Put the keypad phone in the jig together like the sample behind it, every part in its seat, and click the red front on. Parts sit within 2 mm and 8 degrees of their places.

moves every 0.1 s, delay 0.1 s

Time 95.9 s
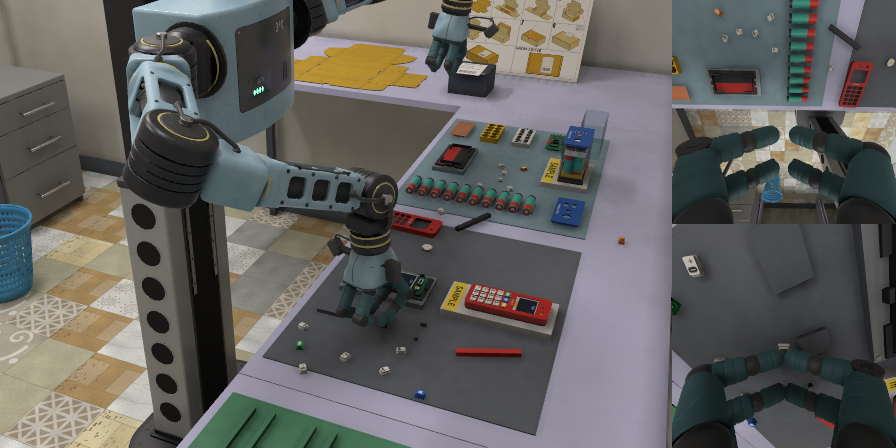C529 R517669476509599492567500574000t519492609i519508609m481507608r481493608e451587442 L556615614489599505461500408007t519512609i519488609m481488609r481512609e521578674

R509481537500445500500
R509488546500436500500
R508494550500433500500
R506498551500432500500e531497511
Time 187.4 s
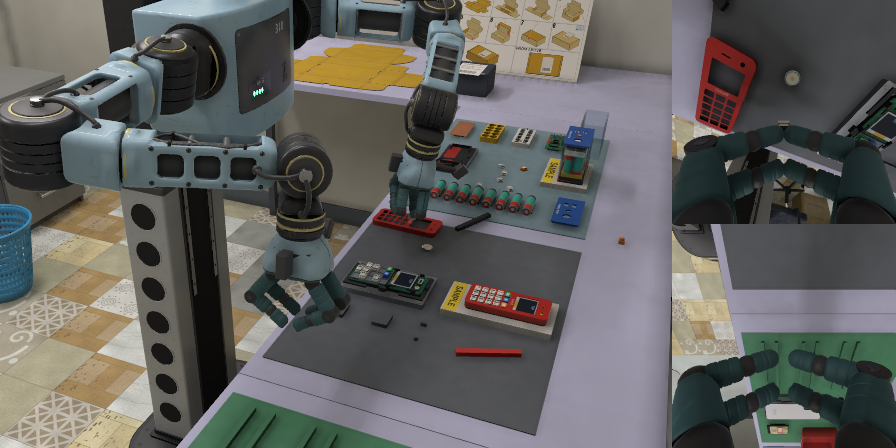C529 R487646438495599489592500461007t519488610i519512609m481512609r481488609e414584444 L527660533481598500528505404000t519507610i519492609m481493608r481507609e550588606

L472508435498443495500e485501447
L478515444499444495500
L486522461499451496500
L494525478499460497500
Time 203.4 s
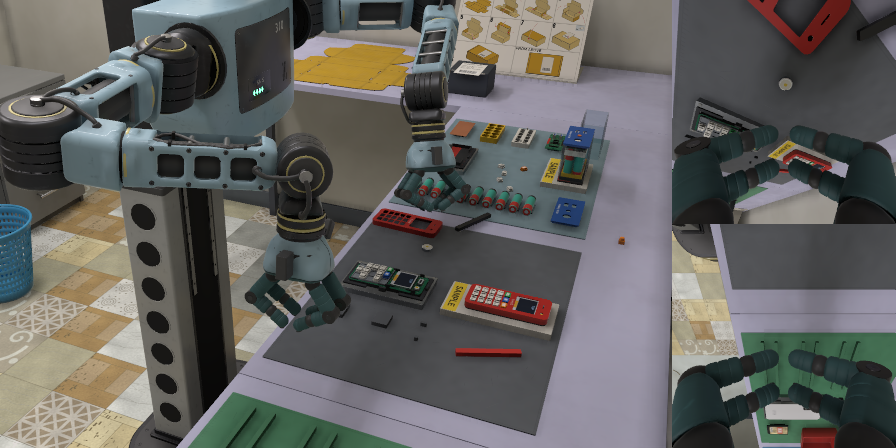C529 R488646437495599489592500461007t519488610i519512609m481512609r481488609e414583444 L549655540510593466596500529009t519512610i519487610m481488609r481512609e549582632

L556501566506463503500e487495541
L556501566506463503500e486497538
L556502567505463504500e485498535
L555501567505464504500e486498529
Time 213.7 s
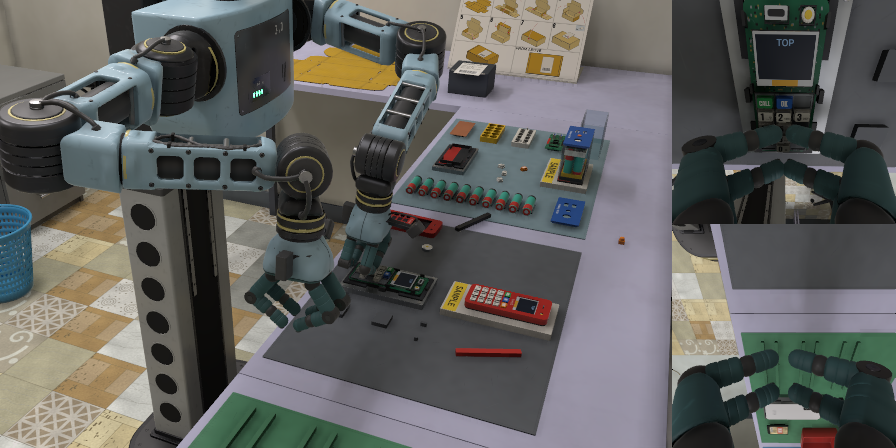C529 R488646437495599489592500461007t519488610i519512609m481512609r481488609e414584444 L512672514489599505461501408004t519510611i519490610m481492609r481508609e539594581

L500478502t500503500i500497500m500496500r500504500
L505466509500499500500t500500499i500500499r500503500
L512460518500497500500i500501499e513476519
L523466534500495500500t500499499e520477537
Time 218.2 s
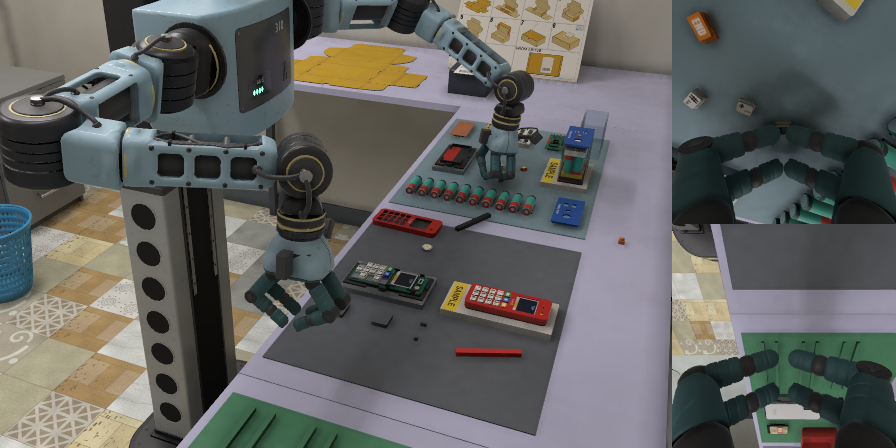C529 R487645438495599489592500461007t519488610i519512609m481512609r481488609e414583444 L588677617488599499512500401003t519508610i519490610m481493609r481507609e538588657

hold
Lt500497499i500503499m500501498r500499498
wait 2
L499500501t500498499
L499499501
L499498501
L499496501
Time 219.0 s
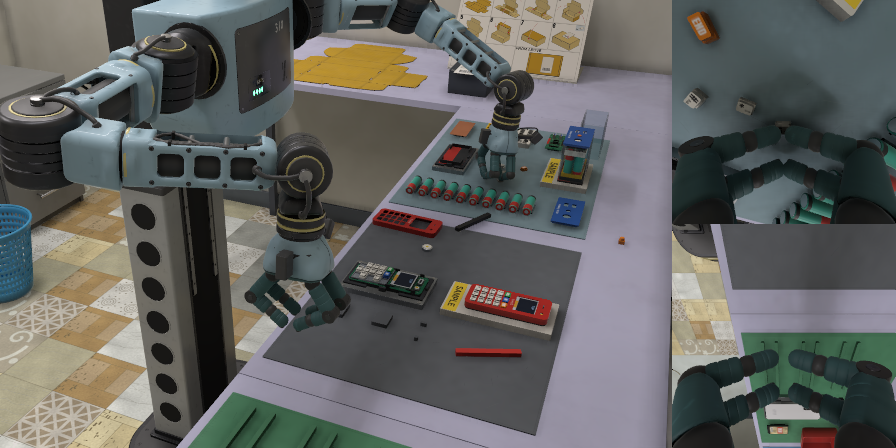C529 R488646438495599489592500461007t519488610i519512609m481512609r481488609e414583444 L588677617488599499512500401003t519508609i519490609m481493608r481507608e538588657

L499488500
L499477500
L497461497500501499500
L493451493500503500500
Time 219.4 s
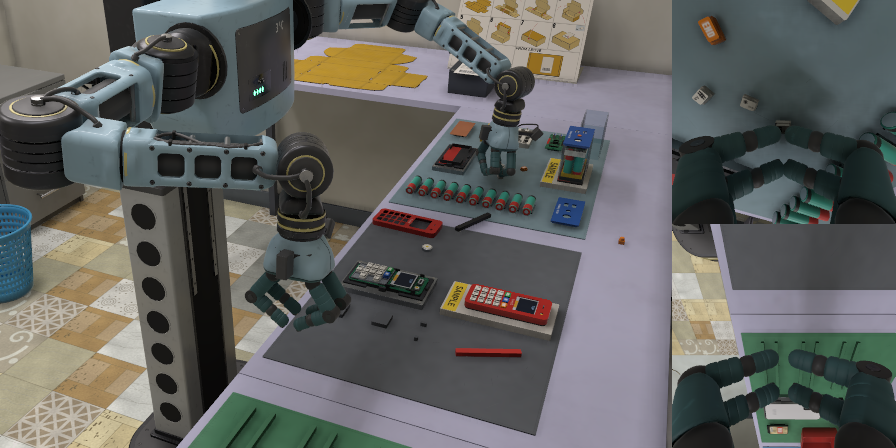C529 R488646438495599489592500461007t519488610i519512609m481512609r481488609e414583444 L588670617488599499512500401003t519508609i519490610m481493608r481507608e537586659

L481453476500505500500
L469464459500507501500
Re500500500 L458480444500508501500e507491491
L453490437500508501500e512493484
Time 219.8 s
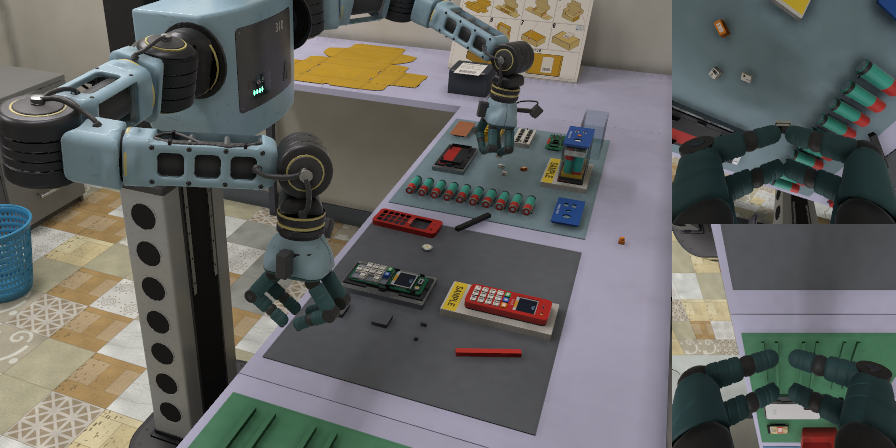C529 R488645438495599489592500461007t519488610i519512609m481512609r481488609e414583444 L580657605489599499505500400003t519508609i519490610m481493608r481507608e536583660

L451497435500508501500e517496476
L450500435500508501500e519496470
L450501435499508501500
L450501435499508501500
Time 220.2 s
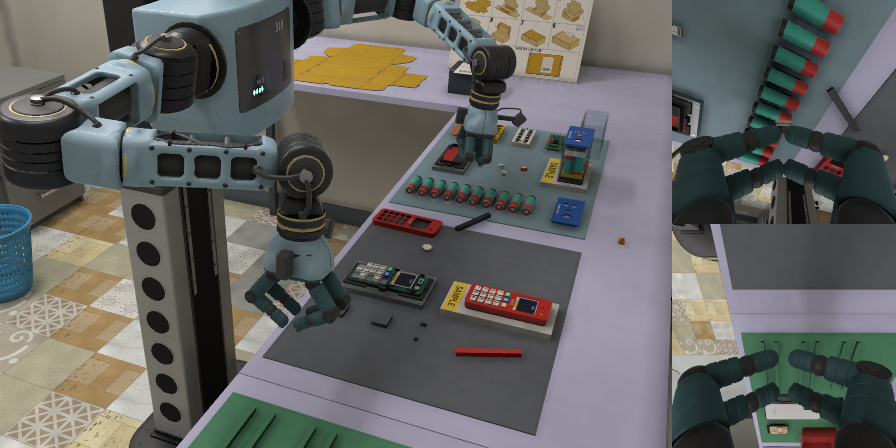C529 R488646438495599489592500461007t519488610i519512609m481512609r481488609e414584444 L564657584488599501496501400003t519508609i519490610m481493608r481507608e542581651

L450500434499508501500
L450500434499508501500
L450500434499508501500
L451500434499508500500
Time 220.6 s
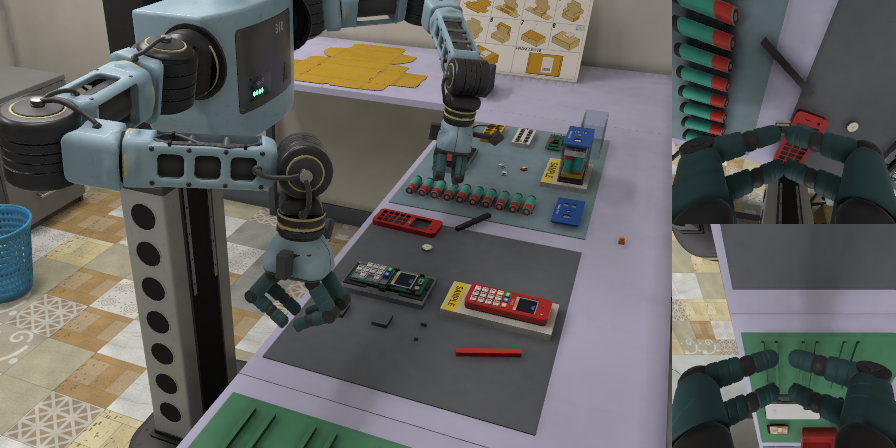C529 R488646438495599489592500461007t519488610i519512609m481512609r481488609e414584444 L550657564488599502487501401003t519508609i519490610m481493608r481507608e549581634

L450500434499508500500e508502432
L450500434499508500500e503504429
L450500435499508501500e496504428
L450500435499508501500
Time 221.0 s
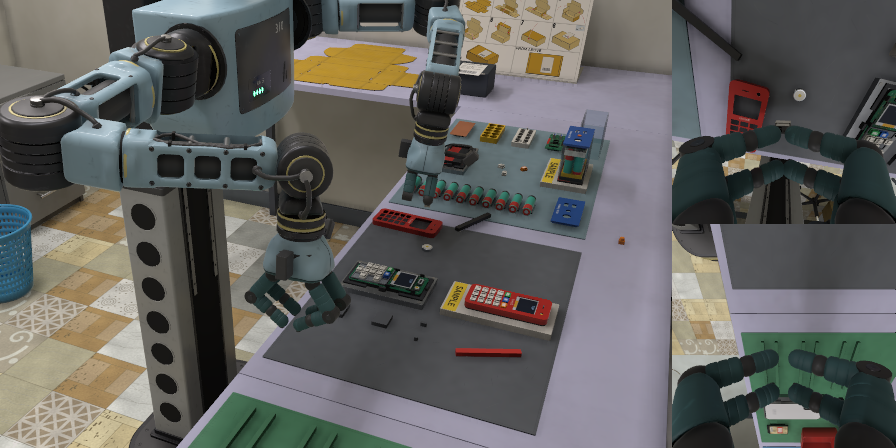C529 R488646437495599489592500461007t519488610i519512609m481512609r481488609e414583444 L532657539489599504477501403003t519508609i519490610m481493608r481507608e550582611

L450501435499508501500
L451503436499508500500
L456514443499508500500
L463525453498508500500
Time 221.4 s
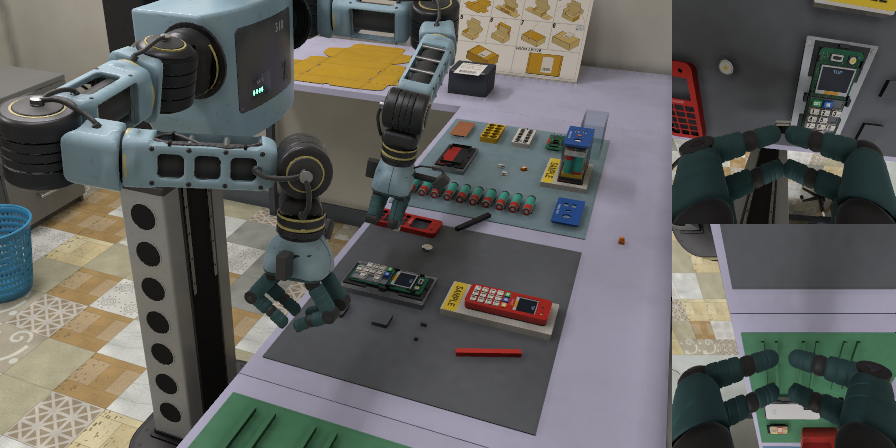C529 R488646437495599489592500461007t519488610i519512609m481512609r481488609e414583444 L518657520489599505469501405003t519508609i519490610m481493608r481507608e543585587

L476533471498507500500i500504497
L487532486498506500500
L495523496
hold
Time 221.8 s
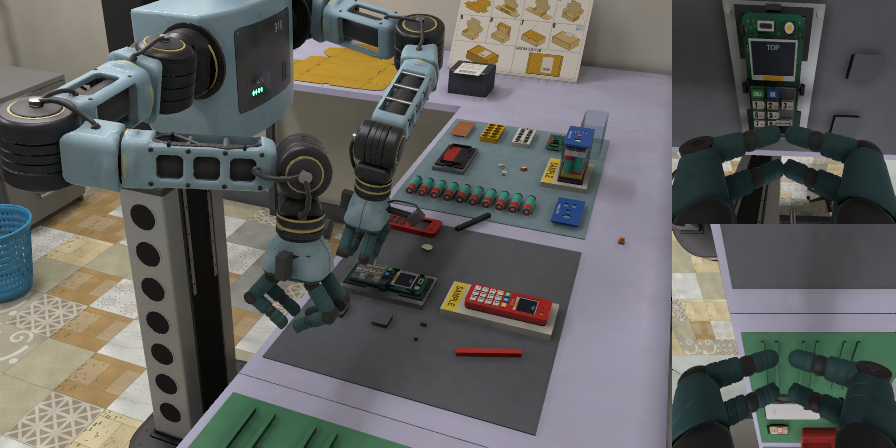C529 R487646437495599489592500461007t519488610i519512609m481512609r481488609e414583444 L511667510489599506461501408003t519508609i519490609m481493608r481507608e538592578

L499504501
hold
hold
hold
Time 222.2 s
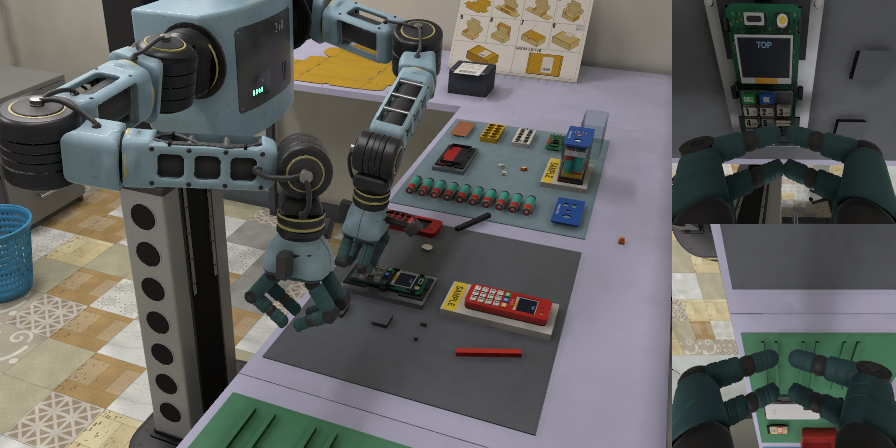C529 R488646437495599489592500461007t519488610i519512609m481512609r481488609e414583444 L511669510489599505461500408003t519508609i519490609m481493608r481507608e537592578

hold
hold
hold
L500499502
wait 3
L499502501
L499505500
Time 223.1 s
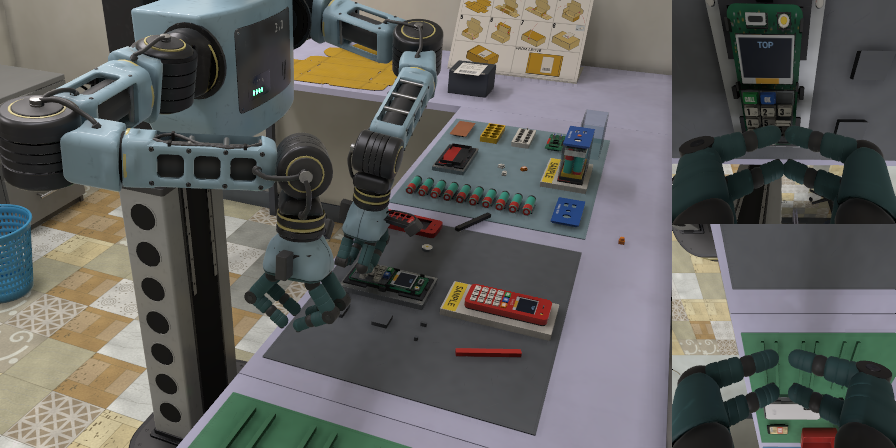C529 R488646437495599489592500461007t519488610i519512609m481512609r481488609e414583444 L511669510489599505461500408003t519508609i519490609m481493608r481507608e538592578

L499507500
L499506501
L499505501
L499504501
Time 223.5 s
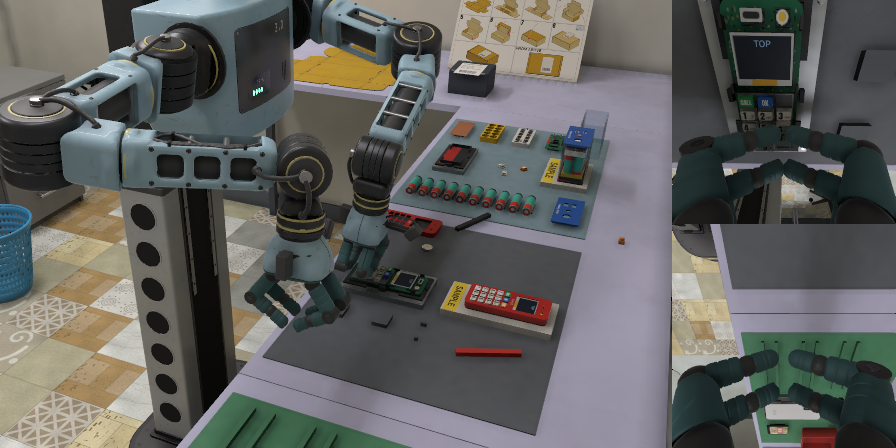C529 R488646437495599489592500461007t519488610i519512609m481512609r481488609e414583444 L511672510489599505461500408003t519508609i519490609m481493608r481507608e537593578

hold
hold
hold
hold
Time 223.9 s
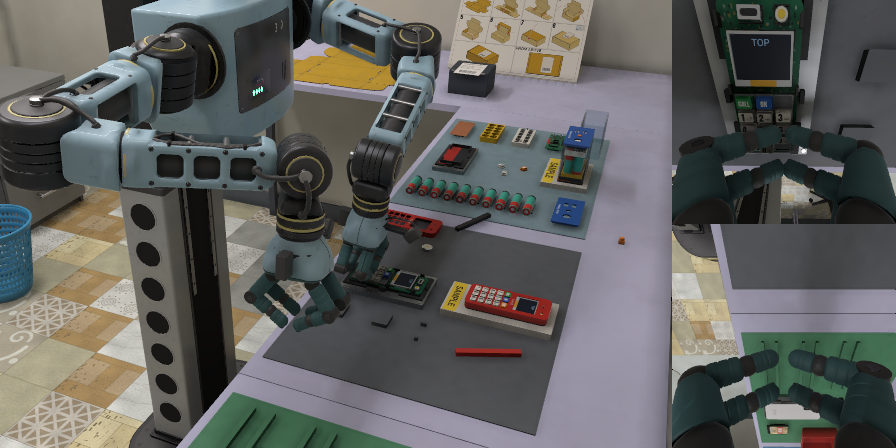C529 R487646437495599489592500461007t519488610i519512609m481512609r481488609e414583444 L510672510489599505461500408003t519509610i519490609m481493608r481507608e537594578

hold
hold
hold
Lt500498499i500503498
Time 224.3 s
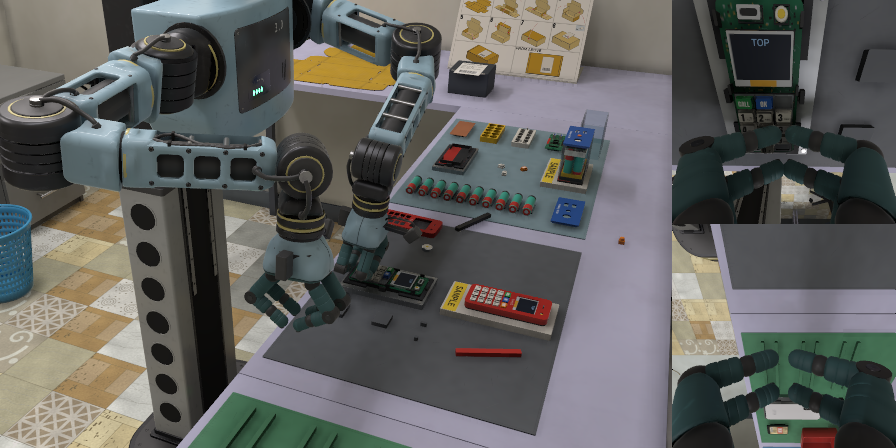C529 R488646437495599489592500461007t519488610i519512609m481512609r481488609e414583444 L510672510489599505461500408003t519509610i519490609m481493608r481507608e537594578

L500499502t500499500i500501500r500499500
L500498502t500501500i500499500m500499500r500501500
L500496501t500503500i500497500m500497500r500503500
L500488501t500504500i500496500m500496500r500504500
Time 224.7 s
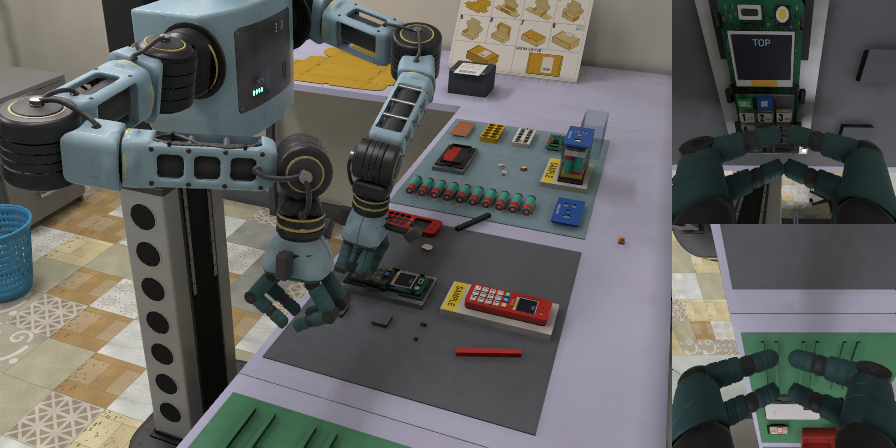C529 R488646437495599489592500461007t519488610i519512609m481512609r481488609e414583444 L511672510489599505461500408006t519510610i519489609m481492608r481508609e537594578

L500478502i500499500m500496500r500504500
L505466509
L511459519t500500499
L523465535500499500500
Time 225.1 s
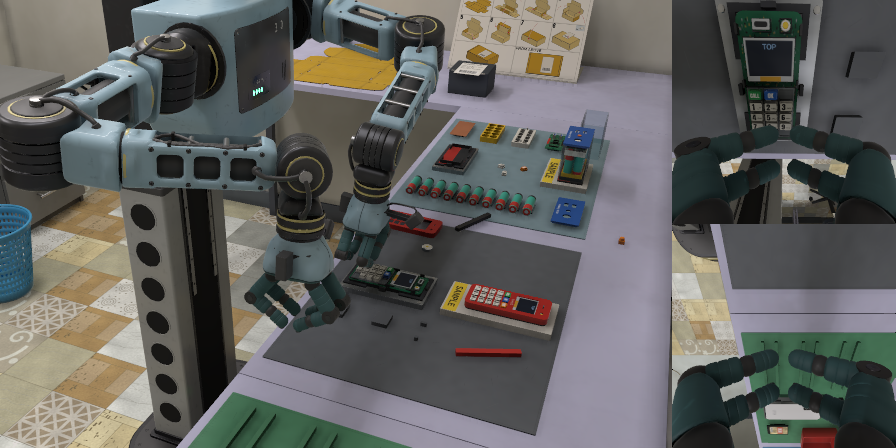C529 R487646437495599489592500461007t519488610i519512609m481512609r481488609e414583444 L513661513489599504461500408008t519512609i519488609m481488609r481511609e540588581

L533478550
L540490560500498500500
L543497565
L543499565
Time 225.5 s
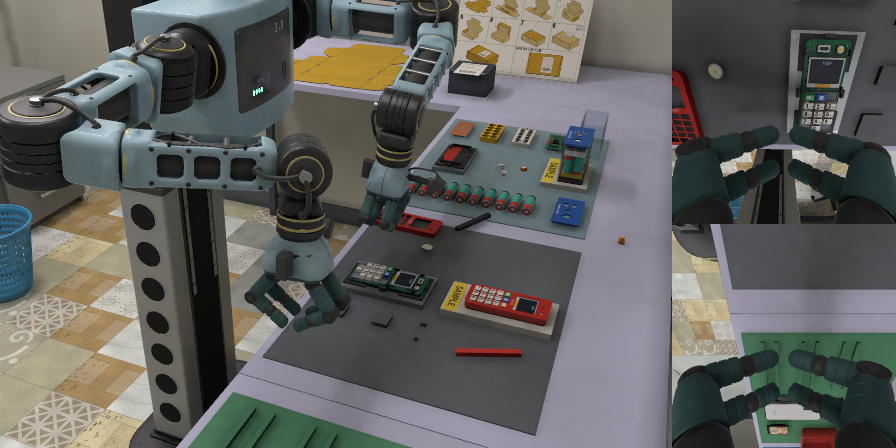C529 R488646438495599489592500461007t519488610i519512609m481512609r481488609e414583444 L526657532489599503463499407008t519512609i519488609m481488609r481512609e549584600

L543500565501499500500
L543500565e503492565
L544500566501498500500
L544500566
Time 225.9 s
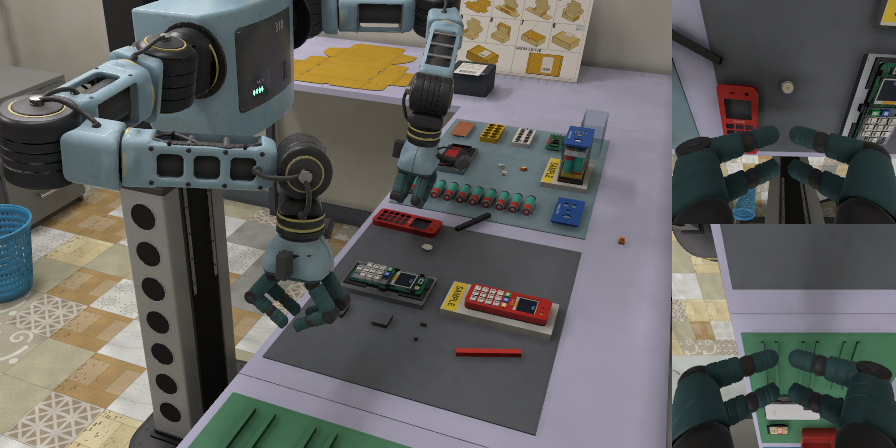C529 R488646437495599489592500461007t519488610i519512609m481512609r481488609e414583444 L541657554489599503464499407008t519512609i519488609m481488609r481512609e550581623

L543501566
L543501566501499500500
L543501566
L544501566501498500500
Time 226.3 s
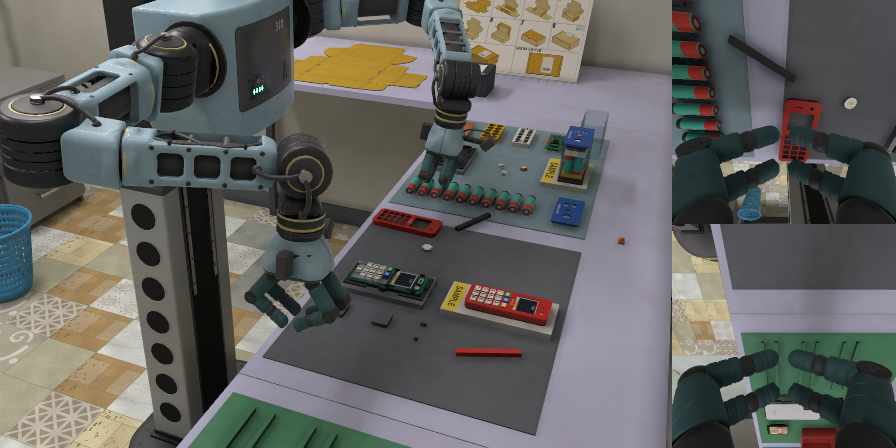C529 R488646438495599489592500461007t519488610i519512609m481512609r481488609e414583444 L553657572489599503465499406008t519512609i519488609m481488609r481512609e546581644

L544500566
L544500566
L544500566501499500500
Re501501500 L543501566501498499500e483499524
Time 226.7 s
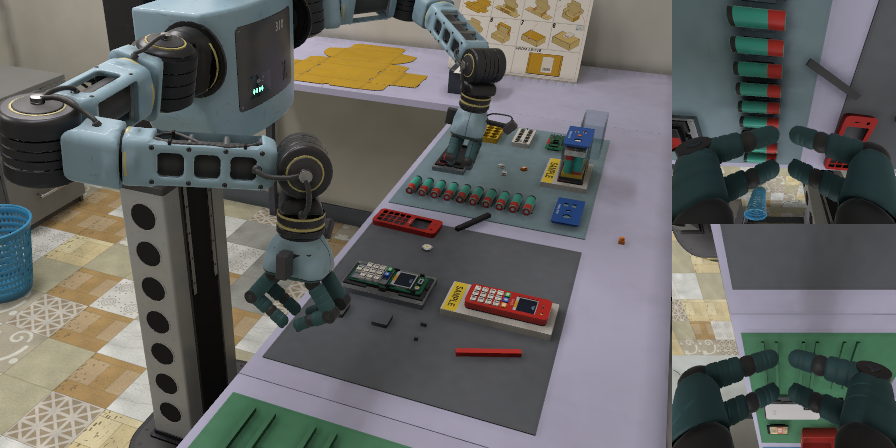C529 R488646438495599489592500461007t519488610i519512609m481512609r481488609e414583444 L570656597488599502467498406008t519512609i519488609m481488609r481512609e538582657

L543501566
L543501565
L542503564501499500500
L538512558501499500500
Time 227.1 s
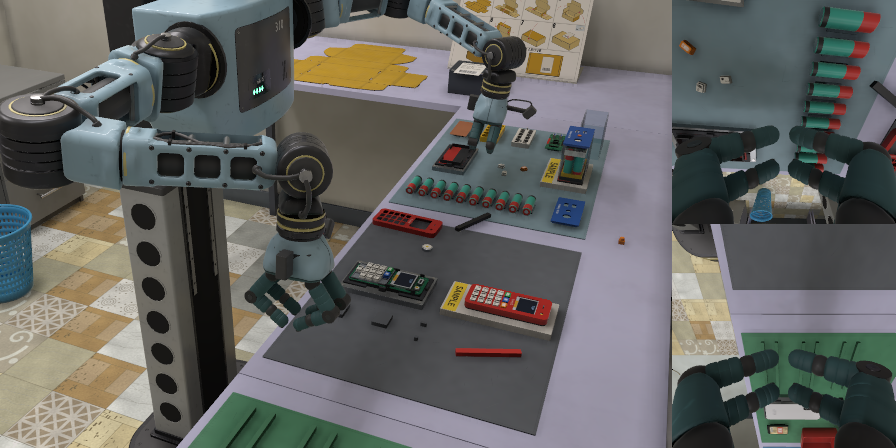C529 R488645438495599489592500461007t519488610i519512609m481512609r481488609e414583444 L585657618488599502469498405008t519512609i519488609m481488609r481512609e534582663

L532523549501498500500
L520531532
L510531517
L503522507
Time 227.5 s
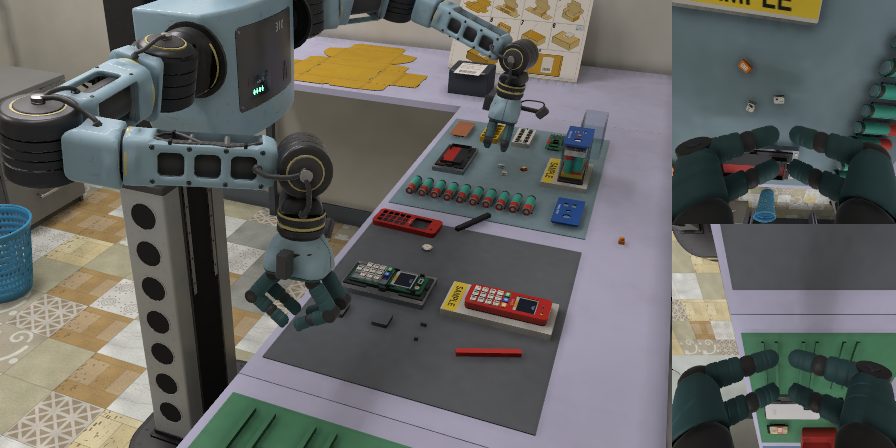C529 R488645438495599489592500461007t519488610i519512609m481512609r481488609e414583444 L591665628488599502470498405008t519512609i519488609m481488609r481512609e535585661

hold
L499503501501500499500
hold
hold
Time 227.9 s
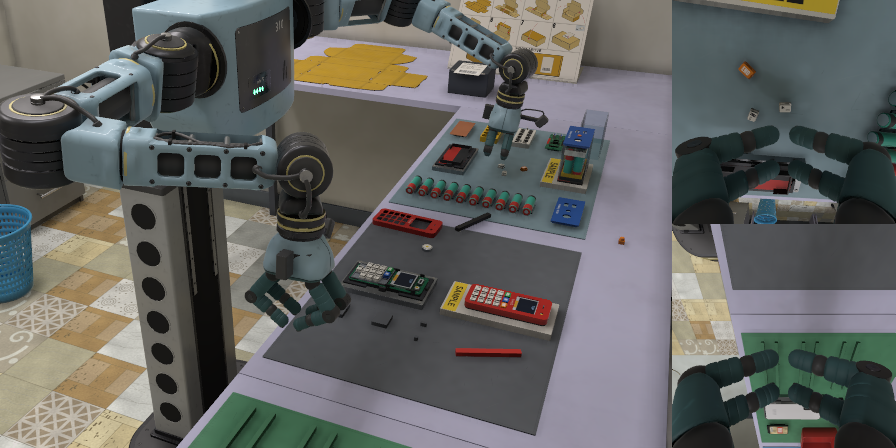C529 R488645438495599489592500461007t519488610i519512609m481512609r481488609e414583444 L592668628488599503470500405008t519512609i519488609m481488609r481512609e535586661

hold
hold
hold
L499499499
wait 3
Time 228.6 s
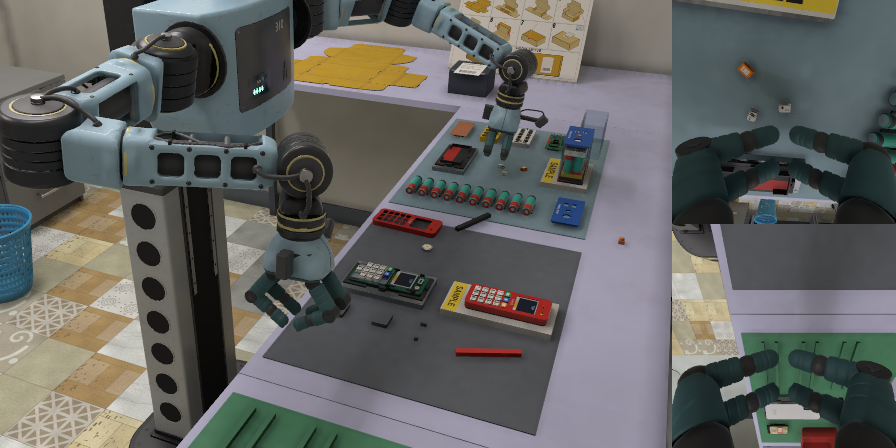C529 R488645438495599489592500461007t519488610i519512609m481512609r481488609e414583444 L592668628488599504470500405008t519512609i519488609m481488609r481512609e535586661

L502512500
L504523499
L504527499
L502521499
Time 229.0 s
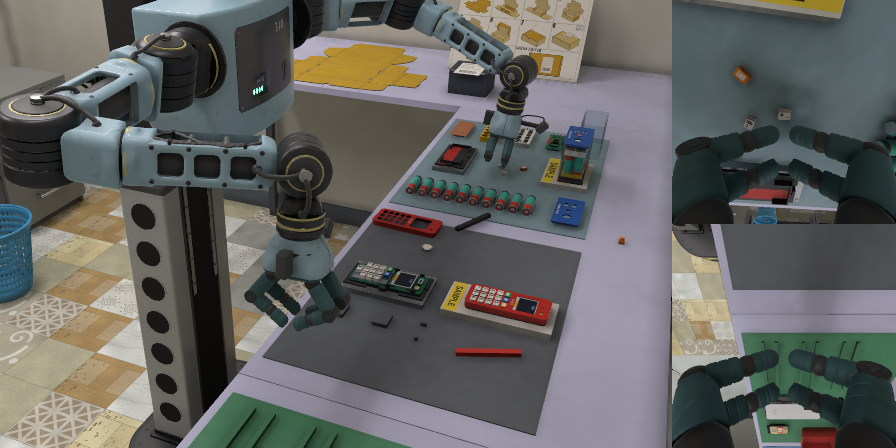C529 R488645438495599489592500461007t519488610i519512609m481512609r481488609e414583444 L593674628488599503470500405008t519512609i519488609m481488609r481512609e537588658

L500511500
hold
hold
hold
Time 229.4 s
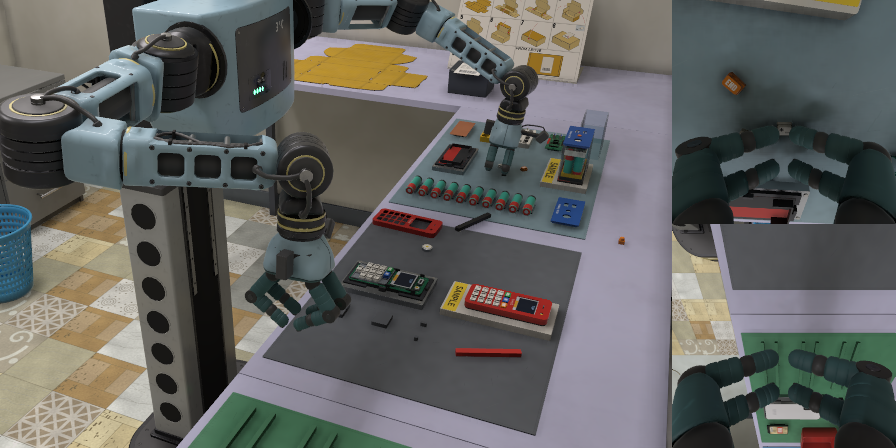C529 R488645438495599489592500461007t519488610i519512609m481512609r481488609e414583444 L593677628488599503470500405008t519512609i519488609m481488609r481512609e538589657

hold
Lt500495500i500505500m500504500r500495500
hold
Lt500495500i500505500m500504500
Lt500501500i500500499m500504501r500495501
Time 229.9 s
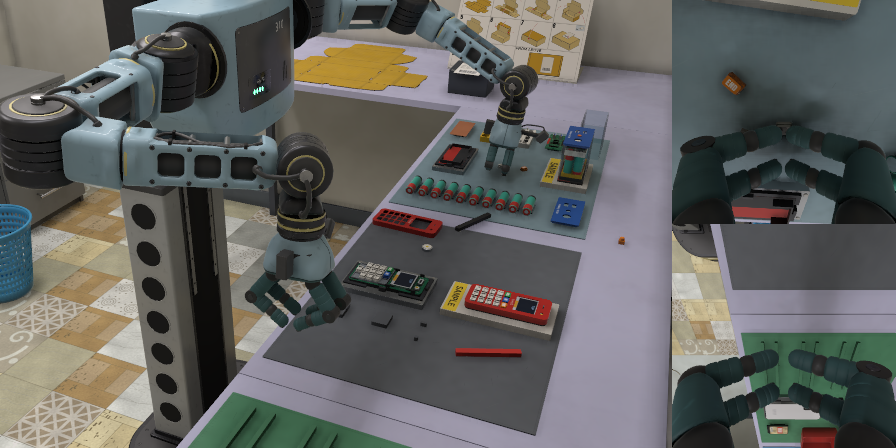C529 R488645438495599489592500461007t519488610i519512609m481512609r481488609e414583444 L593677627489599503470500405002t519509610i519490610m481492609r481507609e538589657

Lt500499499i500501499r500498500
Lt500498498i500504498m500501499r500499499
Lr500499498
Lt500497499i500504498m500501498
hold
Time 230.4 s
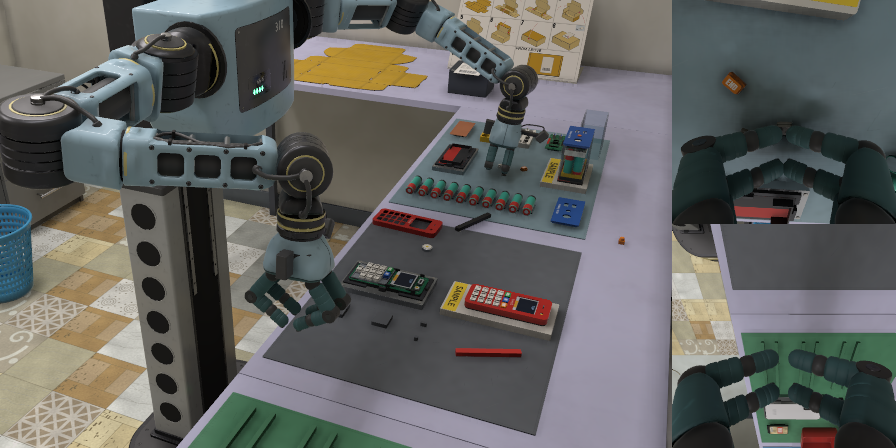C529 R488645438495599489592500461007t519488610i519512609m481512609r481488609e414583444 L593677628489599503470500405002t519509610i519491610m481493609r481506609e538589657

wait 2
L499499500
L499498500
L499496500
L499488501
L499477500
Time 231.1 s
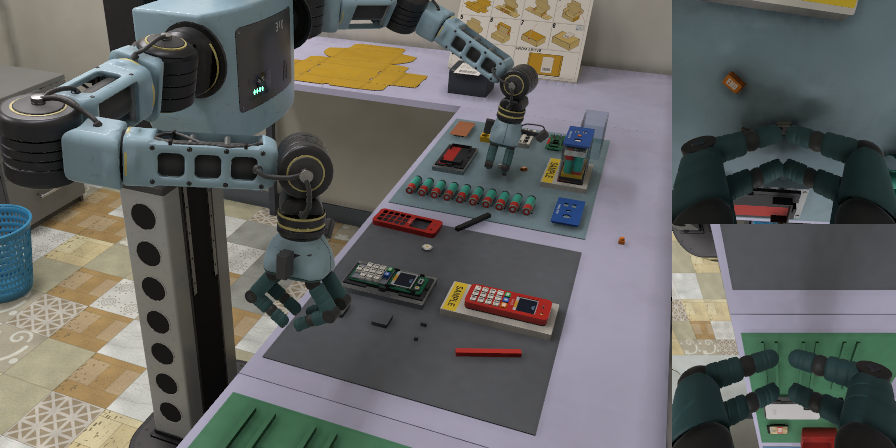C529 R488646438495599489592500461007t519488610i519512609m481512609r481488609e414583444 L593675627489599503470500405002t519509610i519491610m481493609r481506609e538588658

L497463498e495485509
L493453493500501500500
L481454479
L469463463
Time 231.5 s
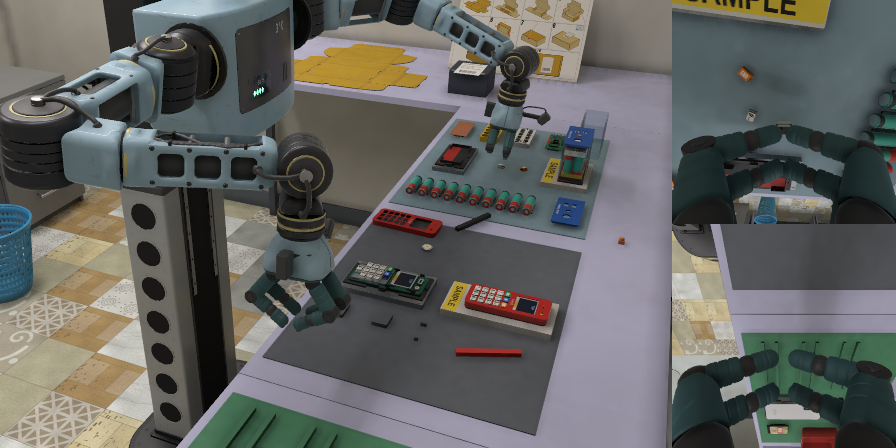C529 R488645438495599489592501461007t519488610i519512609m481512609r481488609e414584444 L590660624489599503469500405002t519509610i519490610m481493609r481506609e535583662

L459478450500501501500
L454490443500501501500
L452497441500502501500
L451500440e513496483
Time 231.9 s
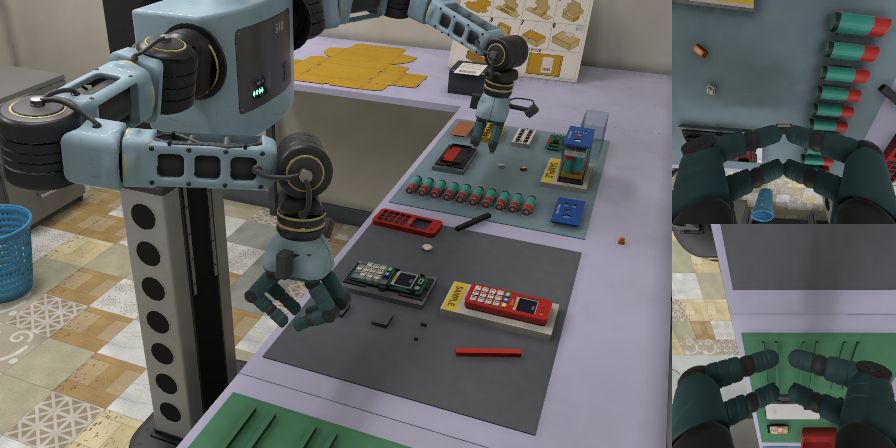C529 R488645438495599489592500461007t519488610i519512609m481512609r481488609e414584444 L575657605489599504468501405002t519509610i519490610m481493609r481506609e535582661

L451500440
L451500439499501501500
L450501440
L450500440499502501500
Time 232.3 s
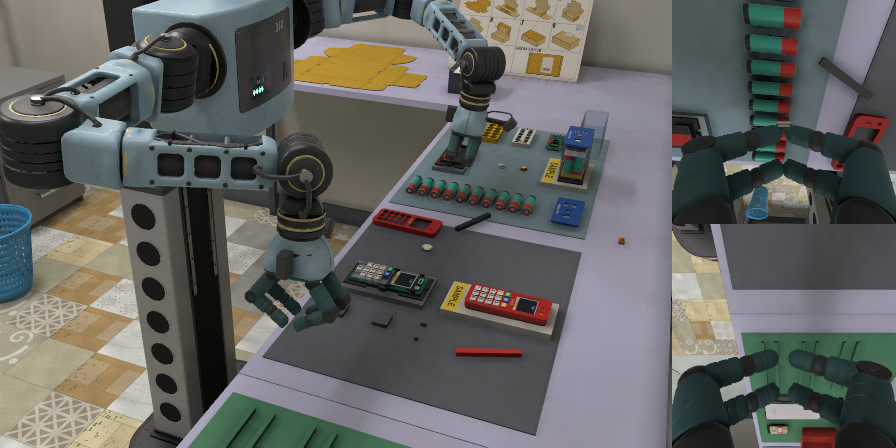C529 R488646438495599489592500461007t519488610i519512609m481512609r481488609e414583444 L561657587489599505467501406002t519509610i519490610m481493609r481506609e541581653

L450500440e521498457
Re500501500 L450500439
L450501439499501501500
L451500439
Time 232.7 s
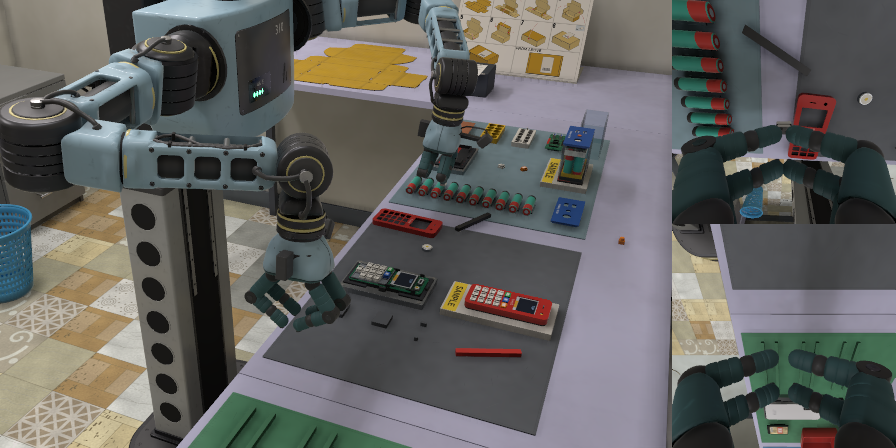C529 R488645437495599489592500461007t519488610i519512609m481512609r481488609e414584444 L543657564489599505465501406002t519509610i519490610m481493609r481506609e548580638

L450500440499501501500
L450500440499501501500
L450500440499502500500
L450500440
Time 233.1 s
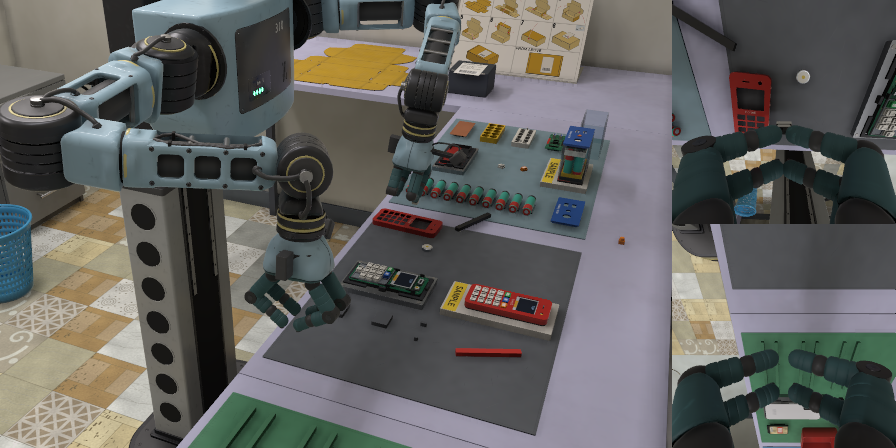C529 R488646437495599489592500461007t519488610i519512609m481512609r481488609e414583444 L529657547489599505464501407002t519509610i519490610m481493609r481506609e551581616

L450501440
L451503442499501501500
L456514449
L464526459498501501500
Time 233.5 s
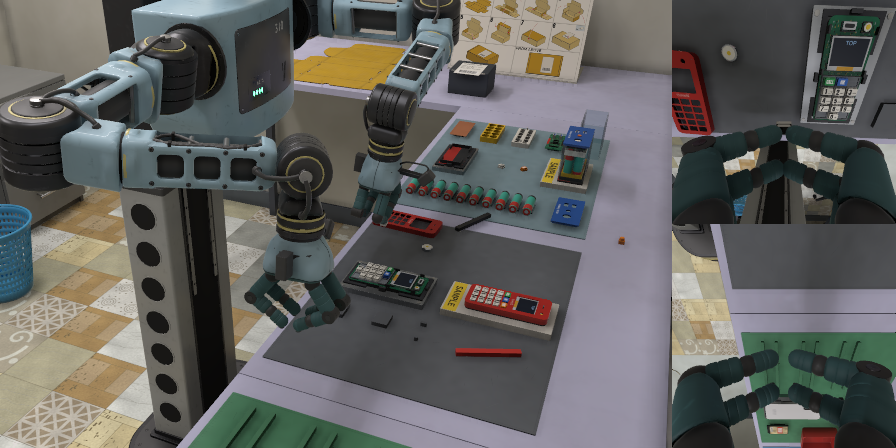C529 R487646437495599489592500461007t519488610i519512609m481512609r481488609e414583444 L514658527489599506462501407002t519509610i519490610m481493609r481506609e546584593

L477533474498501500500
L488532487
L496522496
hold
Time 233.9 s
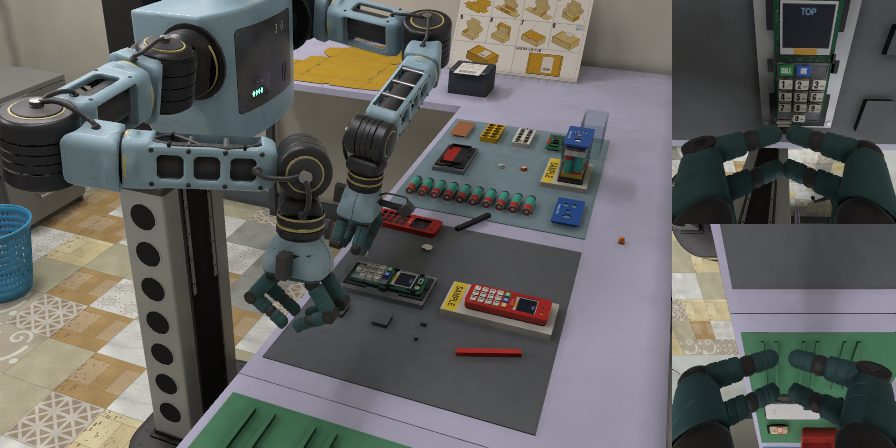C529 R488646437495599489592500461007t519488610i519512609m481512609r481488609e414583444 L508668520489599505461501408002t519509610i519490610m481493609r481506609e542590585

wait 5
L499500502
hold
hold
hold
